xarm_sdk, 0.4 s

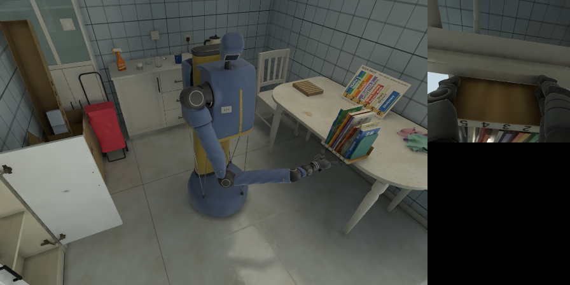R 562 593 742, 2 98 18, -100 4 -7, 152, tips 0 -92 176, 15 89 179, -15 91 178. Base. Camera 1187 -648 1754, -68 34 -64, 44 90 1
arm.set_servo_cartesian([561.9, 592.7, 741.6, -21.3, 78.9, 67.0])
arm.set_gripper_position(850)
arm.move_thumb(0.0, -91.9, 176.5)
arm.move_index(15.2, 89.2, 179.1)
arm.move_middle(-15.2, 91.1, 178.0)
base.move(0.0, 0.0, 0.0)

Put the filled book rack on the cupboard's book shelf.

arm.set_servo_cartesian([561.3, 577.3, 747.3, -18.1, 78.3, 70.0])
arm.move_thumb(0.0, -92.2, 176.9)
arm.move_index(15.2, 90.4, 178.0)
arm.move_middle(-15.2, 88.7, 178.9)
base.move(0.1, -0.1, 0.0)
